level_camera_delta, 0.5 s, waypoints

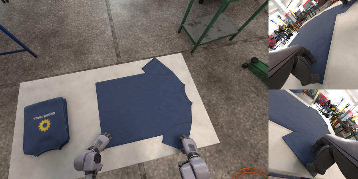R 311 899 -42, 0 100 0, 5 0 100, 40, tips 15 19 124, 23 74 125, 5 74 125, -13 75 122, -34 76 109. L -183 899 -31, 0 100 0, -54 0 -84, 40, tips 15 -19 124, 23 -74 125, 5 -74 125, -13 -75 122, -34 -76 109. Base. Camera 915, 0 93 36, 100 0 0

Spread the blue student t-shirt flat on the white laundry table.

R500502504500500500460t505545483i498476493m500487497r500492500l502492500 L503502503500499500460t504455482i498524493m500513496r500507500l501506500 B500500500
